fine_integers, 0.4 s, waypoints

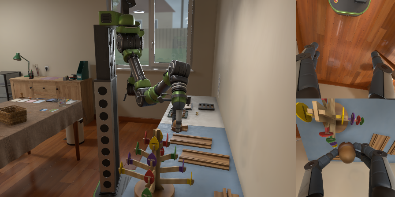R 349 -749 1070, -2 4 -100, 2 100 4, 34, tips 0 -25 144, 12 26 146, -12 27 146. L 17 421 887, 0 0 -100, -100 0 0, 126, tips 0 75 145, 12 -74 147, -12 -74 147. Base. Camera 273 -1616 1404, -5 97 -24, 100 5 0
34896,-74944,107039,-261,-31230,-621,3420,0,-2486,14369,1151,2620,14627,-1152,2667,14606,1686,42131,88713,22205,-22204,-26,12610,0,7519,14543,1151,-7409,14653,-1151,-7409,14653,0,0,0

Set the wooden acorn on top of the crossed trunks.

27477,-78339,111454,-1110,-31100,-614,1966,0,667,12857,1151,-276,13529,-1152,-116,13522,1690,42125,88718,22210,-22208,-18,12610,0,7519,14542,1152,-7410,14652,-1152,-7410,14652,-3,3,0
